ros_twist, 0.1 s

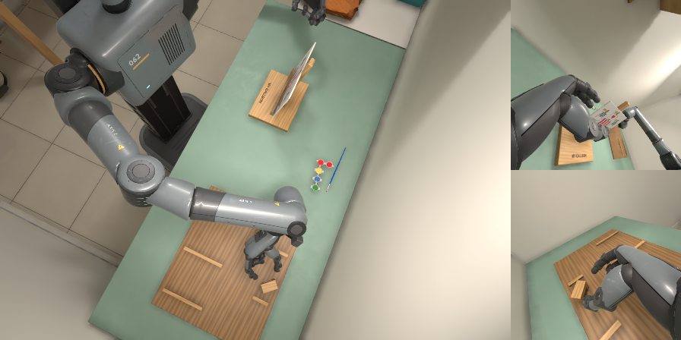R 709 -275 838, 60 -41 -69, -64 -76 -11, 30, tips 17 14 124, 26 77 125, 6 44 73, -13 40 65. L 348 396 971, 21 -97 7, -96 -20 19, 50, tips 17 -13 124, 27 -80 125, 6 -79 125, -13 -40 66. Camera 636 -241 1654, -15 21 -97, 79 61 1

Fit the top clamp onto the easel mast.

right_twist: {linear: {x: 0.021, y: -0.018, z: -0.028}, angular: {x: 0.00, y: 0.00, z: 0.00}}
right_gripper: {position: 0.026}
right_thumb: {thumb_x: 0.000, thumb_y: 0.000, thumb_z: 0.000}
right_index: {index_x: 0.000, index_y: 0.000, index_z: 0.000}
right_middle: {middle_x: 0.000, middle_y: 0.000, middle_z: 0.000}
right_ring: {ring_x: 0.000, ring_y: 0.000, ring_z: 0.000}
left_twist: {linear: {x: 0.000, y: 0.000, z: 0.000}, angular: {x: 0.00, y: 0.00, z: 0.00}}
left_gripper: {position: 0.050}
left_thumb: {thumb_x: 0.000, thumb_y: 0.000, thumb_z: 0.000}
left_index: {index_x: 0.000, index_y: 0.000, index_z: 0.000}
left_middle: {middle_x: 0.000, middle_y: 0.000, middle_z: 0.000}
left_ring: {ring_x: 0.000, ring_y: 0.000, ring_z: 0.000}
